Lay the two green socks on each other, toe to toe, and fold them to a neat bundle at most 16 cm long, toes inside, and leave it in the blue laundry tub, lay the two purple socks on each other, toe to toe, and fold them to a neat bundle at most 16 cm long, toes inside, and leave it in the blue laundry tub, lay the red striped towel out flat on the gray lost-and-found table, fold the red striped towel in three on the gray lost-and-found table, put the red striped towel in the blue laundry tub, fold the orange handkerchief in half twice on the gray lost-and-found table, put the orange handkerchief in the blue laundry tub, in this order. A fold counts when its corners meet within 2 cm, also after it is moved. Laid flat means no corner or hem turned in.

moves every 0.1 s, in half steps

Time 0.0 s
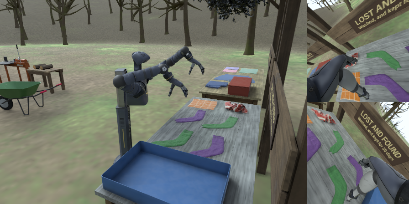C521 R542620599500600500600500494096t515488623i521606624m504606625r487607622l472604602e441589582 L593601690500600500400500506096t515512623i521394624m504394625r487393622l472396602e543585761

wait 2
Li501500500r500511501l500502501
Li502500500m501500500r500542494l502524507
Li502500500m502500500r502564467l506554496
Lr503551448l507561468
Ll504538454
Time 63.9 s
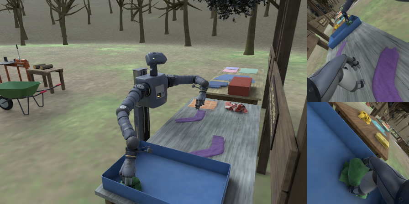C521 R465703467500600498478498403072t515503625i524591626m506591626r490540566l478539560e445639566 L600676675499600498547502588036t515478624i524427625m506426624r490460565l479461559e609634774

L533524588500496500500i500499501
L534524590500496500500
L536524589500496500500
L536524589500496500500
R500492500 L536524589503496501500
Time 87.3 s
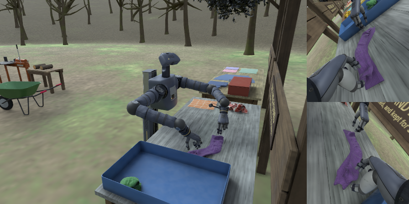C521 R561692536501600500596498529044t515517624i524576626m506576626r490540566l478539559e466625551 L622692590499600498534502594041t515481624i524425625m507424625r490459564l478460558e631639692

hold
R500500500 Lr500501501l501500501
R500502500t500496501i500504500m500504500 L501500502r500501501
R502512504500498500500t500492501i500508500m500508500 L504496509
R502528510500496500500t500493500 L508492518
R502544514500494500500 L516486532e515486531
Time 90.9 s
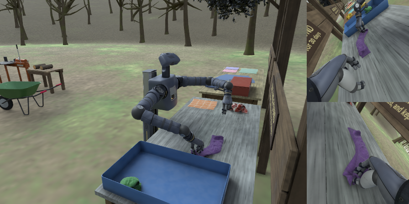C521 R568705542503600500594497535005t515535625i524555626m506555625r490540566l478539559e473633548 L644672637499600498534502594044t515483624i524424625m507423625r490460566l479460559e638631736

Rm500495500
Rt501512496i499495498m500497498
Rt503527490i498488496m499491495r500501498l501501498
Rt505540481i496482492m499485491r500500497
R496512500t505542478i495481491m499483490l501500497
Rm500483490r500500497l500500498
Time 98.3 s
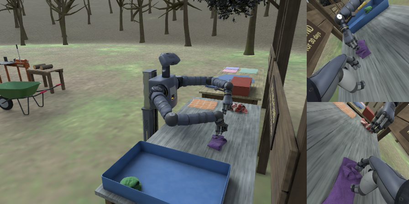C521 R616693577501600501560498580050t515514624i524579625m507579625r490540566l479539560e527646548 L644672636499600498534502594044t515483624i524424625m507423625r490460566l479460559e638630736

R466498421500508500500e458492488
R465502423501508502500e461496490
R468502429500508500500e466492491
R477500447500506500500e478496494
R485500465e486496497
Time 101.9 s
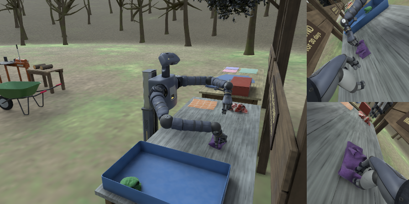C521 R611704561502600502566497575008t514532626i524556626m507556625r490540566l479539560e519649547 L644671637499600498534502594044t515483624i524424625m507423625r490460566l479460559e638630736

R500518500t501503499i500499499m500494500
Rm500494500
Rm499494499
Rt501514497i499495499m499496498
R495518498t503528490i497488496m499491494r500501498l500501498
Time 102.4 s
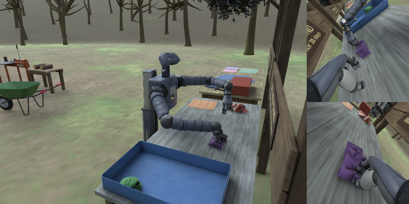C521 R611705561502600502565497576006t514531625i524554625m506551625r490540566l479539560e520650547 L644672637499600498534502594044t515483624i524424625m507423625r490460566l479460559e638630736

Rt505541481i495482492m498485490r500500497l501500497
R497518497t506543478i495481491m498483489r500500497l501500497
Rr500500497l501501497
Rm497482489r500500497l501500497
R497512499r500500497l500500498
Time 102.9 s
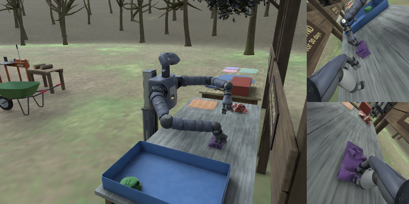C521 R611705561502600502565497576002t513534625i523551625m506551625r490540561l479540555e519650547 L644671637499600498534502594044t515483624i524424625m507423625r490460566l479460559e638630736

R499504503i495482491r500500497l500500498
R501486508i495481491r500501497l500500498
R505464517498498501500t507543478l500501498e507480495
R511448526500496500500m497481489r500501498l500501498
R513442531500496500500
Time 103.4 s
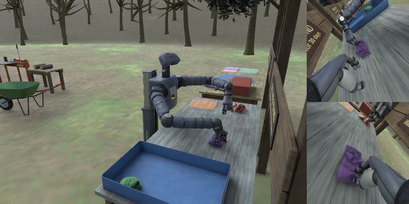C521 R612700564501600501565498576002t514534625i524551625m507551625r490541558l479540552e520646547 L644672636499600498534502594044t515483624i524424625m507423625r490460566l479460559e638630736

R516448537500496500500r499501499l500501499
R518458542500496500500
R521472550500494500500r500501499l500501499
R521490554500494500500r500502499
R521508554500494500500
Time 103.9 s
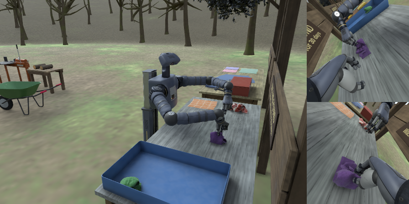C521 R617689577501600501561498580002t514534625i524551625m507551625r490542556l478542551e527644548 L644672636499600498534502594044t515483624i524424625m507423625r490460566l479460559e638630736

R520526552500494500500e529508512
R519536549
R518540542500496500500
R514538533500496500500
R508530523
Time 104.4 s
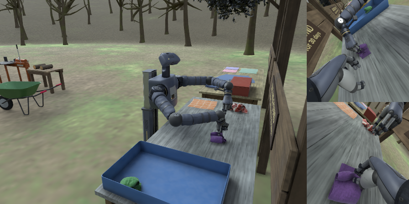C521 R622698589501600501557499582002t514534625i524551625m507552625r490543556l478542551e534648551 L644672636499600498534502594044t515483624i524424625m507423625r490460566l479460559e638630736

R505516511500498500500t505539481i495484492m498484490r500499501l500500501
R502506504t503521492i498498498m499497496r500498503l500500503
Rt501499498i501515501m500512499r500499505l501498506
Rt501490499i500517500m501517500r500498506l501497507
Rt501486500i500516499m500516500r500499504l500499503
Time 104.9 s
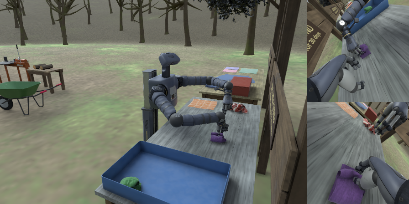C521 R623700591500600501556499583013t515534623i524563626m507562625r490541561l478540556e535649552 L644672636499600498534502594044t515483624i524424625m507423625r490460566l479460559e638630736

Rt501487500i499508499r500500502l500500502
Rt501491500i500502500m500502500r500500502l500500502
Rr500500502l501499502
Rt500500501i500501500m500501500r500499503
Rt500512499i499497499m500498499r500500501l501500499
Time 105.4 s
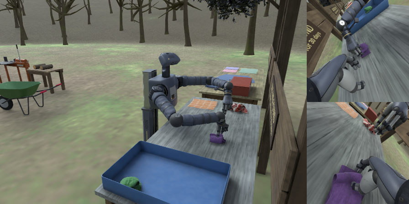C521 R623700591500600501556499583035t516520624i524570625m507570625r490541565l479539559e535649552 L644672636499600498534502594044t515483624i524424625m507423625r490460566l479460559e638630736

Rt499503500i500499500m500499500r500500501l500500501
Rt500505499i500497500m500497500l500501500
Rt501511498i500493499m499493499r500500498l500501498
Rt501517496i499491498m499491498r500500497
Rt501511497m500494498
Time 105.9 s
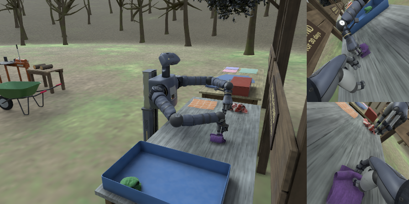C521 R623700591500600501556499583018t516532623i523564624m506565624r490541564l478540558e535649552 L644672636499600498534502594044t515483624i524424625m507423625r490460566l479460559e638630736

Rt500502500i500497500m500497500r500500497l501501498
Rt499496502i500500501m500500501r500500497l501501498
Rt499495502i501501501m500501501l501501498
R502500504i500500501m500500501r500500497l500500498
R503500507t500497501r500501498
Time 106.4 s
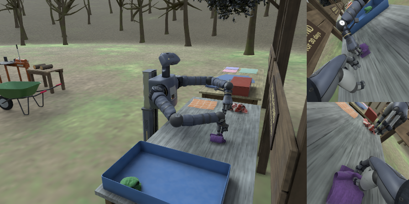C521 R623700591501600501556499583012t515534623i523561625m506562624r490541560l479541554e535649552 L644672636499600498534502594044t515483624i524424625m507423625r490460566l479460559e638630736

R506500515t500497501m500500501r500501500l500499500
R510500524r500500502l500499502
R509500522r500500503
Ri501500500r500500503l500499502
Rl501500502
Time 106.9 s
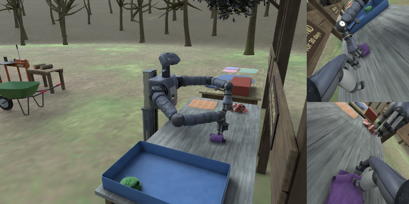C521 R625700595500600501556499583015t515531624i523561625m506562625r490541562l478540556e538650554 L644672636499600498534502594044t515483624i524424625m507423625r490460566l479460559e638630736

Rr500500502
hold
Rt500499500l500500501
Rr500499501
L499500503
hold
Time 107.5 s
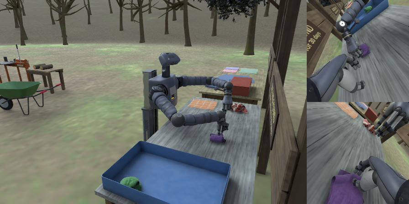C521 R625700595500600501556499583016t515531624i524561625m506562625r491540564l479540558e537650554 L644672636499600498534502594044t515483624i524424625m507423625r490460566l479460559e638630736

hold
hold
R504490509
R507478517
R505466513
R502458506t500494500i500509500m500507500r500500502l500500501
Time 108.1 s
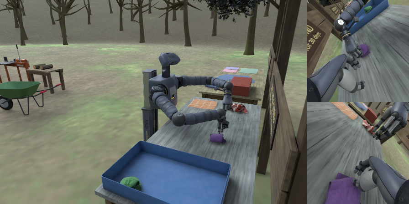C521 R626696598501600501556499583016t515530624i524561625m506562625r491540564l479540558e539648554 L644672637499600498534502594044t515483624i524424625m507423625r490460566l479460559e638630736

R501464502e502478495
R499476498t500497500i500505500m500504500
R495492489500506500500t500491500i500509500m500509500l500499501
R491504478500512500500t500484500i500516500m500516500
R483514460500520500500t500476500i500523500m500524500
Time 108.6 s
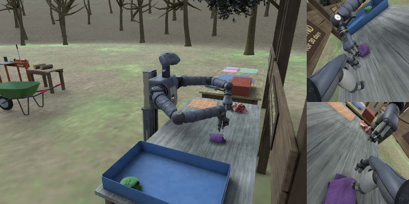C521 R625691595501600501560499580041t515519624i524576625m506575625r491540566l479539560e537645552 L644672637499600498534502594044t515483624i524424625m507423625r490460566l479460559e638630736

R476520443500528500500t500474500i500526500m500526500
R470526435500532500500t500480500i499519500m500523500
R468526431500534500500t500485499
R471524432500536500500i500506499
R473522436500536500500e446492486
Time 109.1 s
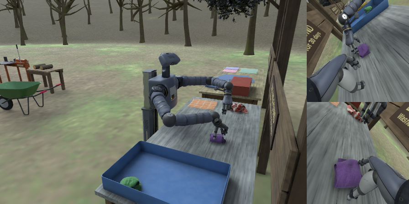C521 R617697578501600501581499558096t515489623i523603625m506606625r491540566l478539560e522646547 L644672636499600498534502594044t515483624i524424625m507423625r490460566l479460559e638630736

R478516453500534500500
R486506473500534500500
R498494496500534500500
R506484515498536501500
R510480524498536501500
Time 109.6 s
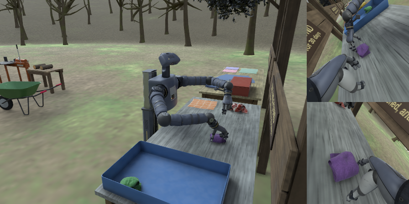C521 R615697572501600501596499528096t515488623i524604625m506606625r491540566l478539560e515644545 L644672636499600498534502594044t515483624i524424625m507423625r490460566l479460559e638630736

R509480527500534500500
R508480525500534500500
R510480524500536500500
R510480524500536500500
R511480526500536500500
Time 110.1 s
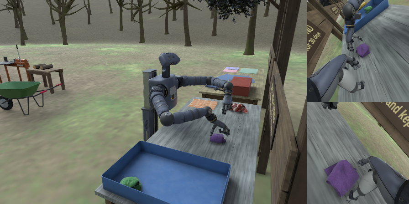C521 R618692579501600500600499495096t515488623i524604625m506606625r491540566l478539560e520644546 L644672637499600498534502594044t515483624i524424625m507423625r490460566l479460559e638630736

R510480524500536500500e533494506
R510478524500534500500e535492507
R508480525500534500500e540500511
R508482523500532500500
R507486517500524500500
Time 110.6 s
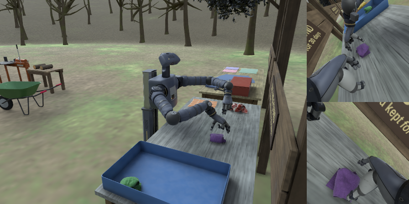C521 R620687585502600500593498463096t515488623i524604625m506606625r491540566l478539560e530644549 L644672637499600498534502594044t515483624i524424625m507423625r490460566l479460559e638630736

R504490509500514500500
R502496504500506500500
hold
hold
hold
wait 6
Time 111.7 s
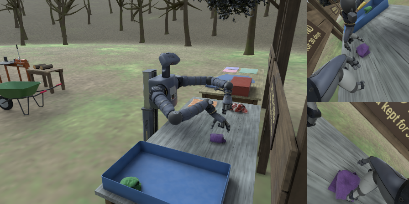C521 R621685587502600500590498457096t515488623i524604625m506606625r491540566l478539560e532644550 L644672637499600498534502594044t515483624i524424625m507423625r490460566l479460559e638630736

R497514499500502500500
R495528498500504500500
R494544496500506500500
R493556494500508500500
R492560492500508500500
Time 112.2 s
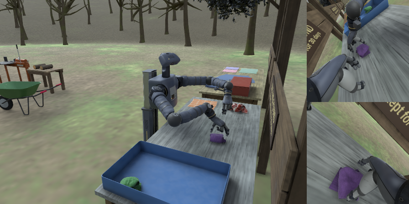C521 R620695586501600500588499453096t515488623i524604625m506606625r491540566l478539560e531648550 L644672637499600498534502594044t515483624i524424625m507423625r490460566l479460559e638630736

R493556494500506500500
R495544498500504500500
R497532499e499508503
R500522500
R500514500
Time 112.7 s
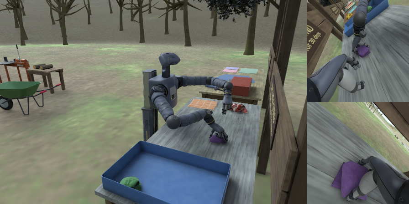C521 R619705585501600500587499450096t515488623i524604625m506606625r491540566l478539560e530653551 L644672637499600498534502594044t515483624i524424625m507423625r490460566l479460559e638630736

hold
hold
Rt500510502i500496501m500496500
Rt500518502i500488501m500488500
Ri500490500m500488500
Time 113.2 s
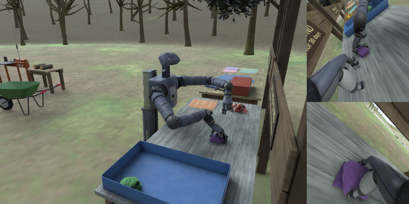C521 R618706585501600500587499450084t515497624i524595627m506599625r491540566l478539560e530653551 L644672637499600498534502594044t515483624i524424625m507423625r490460566l479460559e638630736

Rt500514501i500494499m500488500
Rt500512500i500493499m500488500
Rt500513500i500490500m500488500
Rt500513500i500489500m500488500
Rt501507500i500494500m500493500
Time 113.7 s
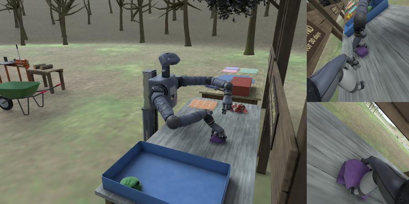C521 R618706585501600500587499450059t514508624i524582626m506582625r491540566l478539560e530653551 L644672637499600498534502594044t515483624i524424625m507423625r490460566l479460559e638630736

Rt501516499i500495500m500494499r500500498l500501499
Rt502532495i499488499m500487497r500500497l501500497
Rt504543489i498481497m500481495
R499506498497502499500t503535489i499482496m500482495r500500497l501501497
Rt501515495m500488498r500500497l501501497
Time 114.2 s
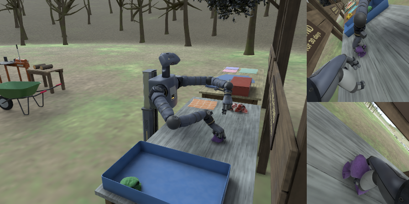C521 R619707585502600499586498450011t518541619i523566624m506567622r491540563l479540556e530653551 L644672637499600498534502594044t515483624i524424625m507423625r490460566l479460559e638630736

R498502501500500500500t499501501i500495499m500494500
Rt498494503i500499501m500497501r499500497l500500498
Rt498488504i501503502m500500502l500500498
Rt498489503r500501498
Rt498493502i501502501r500501501l500500501
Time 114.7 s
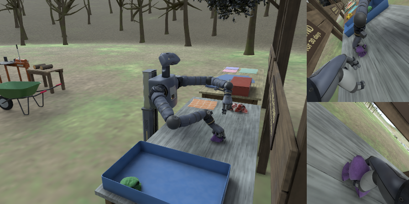C521 R619706585502600499586498450022t516531623i524568625m506568625r490541559l479540553e530653551 L644672637499600498534502594044t515483624i524424625m507423625r490460566l479460559e638630736

Rr500501503l500500503
Rr500500504l500500504
Rl500499503
Rr500499502
Rr500500502l500500501
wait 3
Rl501500501
hold
hold
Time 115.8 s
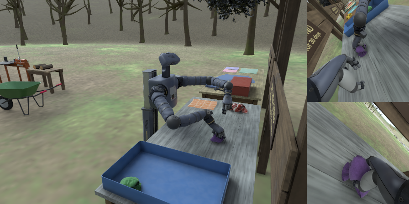C521 R619706585502600499586498450023t516530623i524568625m506568625r490541564l479540558e530653551 L644672637499600498534502594044t515483624i524424625m507423625r490460566l479460559e638630736

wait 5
R497504499
R493492494
R488478488
R482456479
R481444476
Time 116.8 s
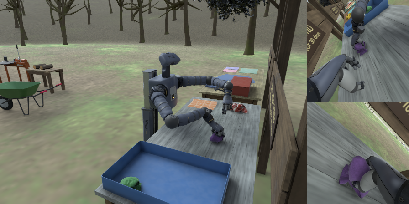C521 R616699581502600499586498450026t515527624i524568625m507568625r490541565l479540559e527650549 L644672636499600498534502594044t515483624i524424625m507423625r490460566l479460559e638630736

R482448479
R487464486
R494482492
hold
hold
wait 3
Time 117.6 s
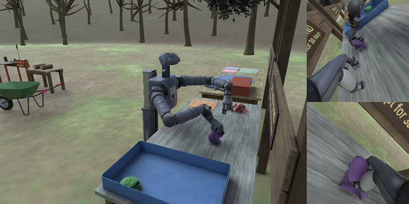C521 R613693579501600499586498450026t515527624i524568625m507568625r490541565l479540559e523646547 L644672637499600498534502594044t515483624i524424625m507423625r490460566l479460559e638630736

R498490494
R492476486
R486460478500502500500
R483446470500504500500e477466488
R480438463500506500500
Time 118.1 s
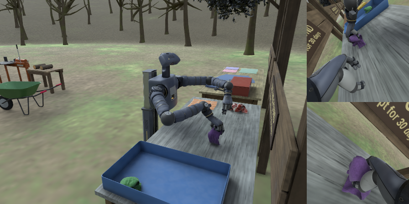C521 R611685574502600499586498448026t515527624i524568625m507568625r490541565l479540559e519642545 L644672637499600498534502594044t515483624i524424625m507423625r490460566l479460559e638630736

R479436461500506500500
R475440456500506500500
R469444448500508500500
R463452438500512500500
R458460431498514501500
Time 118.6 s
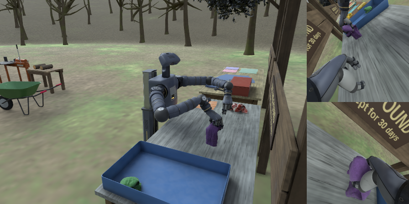C521 R603669560502600499581498442026t515527624i524568625m507568625r490541565l479540559e509635543 L644672637499600498534502594044t515483624i524424625m507423625r490460566l479460559e638630736

R452464429498516501500
R452464427499516498500
R453462425499516498500
R451464425497516499500
R451464425497516499500
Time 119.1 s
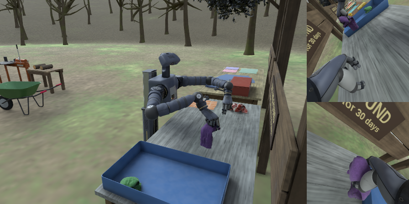C521 R590659540503600497571496430026t515527624i524568625m507568625r490541565l479540559e493630543 L644672637499600498534502594044t515483624i524424625m507423625r490460566l479460559e638630736

R451464425498516501500e458482505
R451468425498518501500e461482506
R450472423497520499500
R450482419497522499500
R449492415497524499500
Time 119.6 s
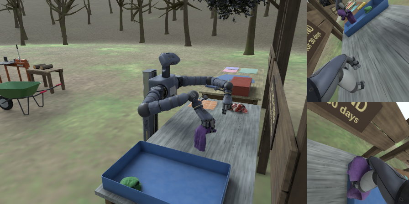C521 R576651518503600495558495419026t515527624i524568625m506568625r490541565l479540559e483627545 L644672637499600498534502594044t515483624i524424625m507423625r490460566l479460559e638630736

R448498413497524499500
R445500412497526499500
R445502412495528498500
R447502412495528498500
R448504413497526499500
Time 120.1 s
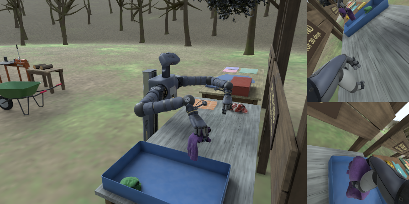C521 R561651494503600492535492407026t515527624i524568625m506568625r490541565l479540559e478627546 L644672637499600498534502594044t515483624i524424625m507423625r490460566l479460559e638630736

R451508415497526499500
R457516418496524500500
R463524422496520500500
R471536426497516499500
R475542430498516501500
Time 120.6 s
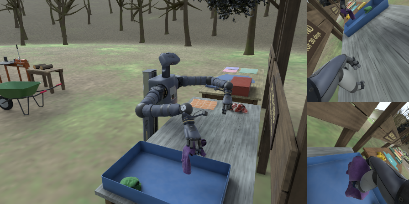C521 R550657471502599490516490402026t515527624i524568625m506568625r490541565l479540559e480628546 L644672637499600498534502594044t515483624i524424625m507423625r490460566l479460559e638630736

R477546431496514502500
R479546431497514499500e531504491
R478542433497514499500
R479536441498512501500
R486532456498508501500
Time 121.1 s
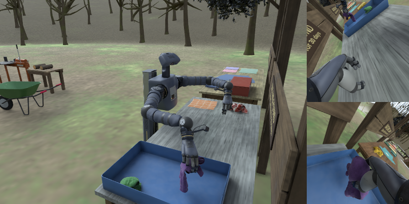C521 R543669452500599489502489401026t515527624i524568625m506568625r490541565l479540559e490630544 L644672637499600498534502594044t515483624i524424625m507423625r490460566l479460559e638630736

R492520471498506501500
R496508486
hold
hold
hold
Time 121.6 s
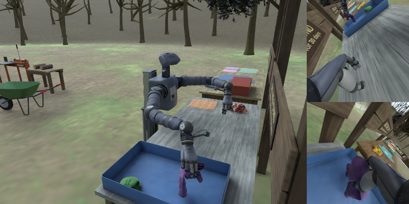C521 R542672448499599488500488401026t515527624i524568625m506568625r490541565l479540559e494631543 L644672637499600498534502594044t515483624i524424625m507423625r490460566l479460559e638630736

hold
hold
hold
hold
hold
